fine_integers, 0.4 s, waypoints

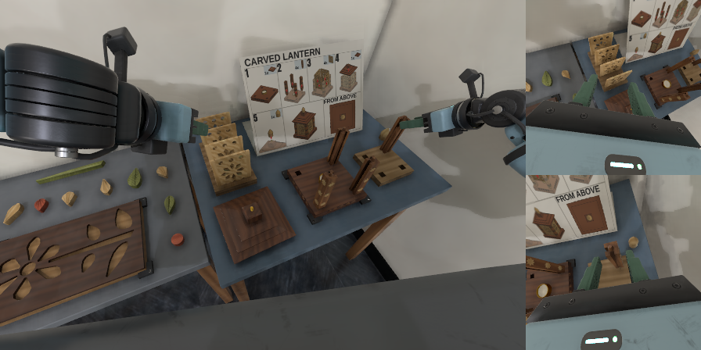R 608 -489 156, 69 19 -70, 26 -97 -1, 44. L 488 91 296, 68 -21 -70, -31 -95 -1, 55. Base. Head -7 52. Camera 166 -9 551, 61 -7 -79, -12 -99 0
60781,-48886,15600,-27719,-3568,-11729,4443,48839,9126,29605,27637,-4451,11562,5535,0,0,0,-1216,9078

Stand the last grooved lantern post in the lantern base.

64332,-47893,12243,-27784,-3624,-11701,4443,48850,9129,29595,27637,-4451,11558,5535,-2,0,0,-1212,9076
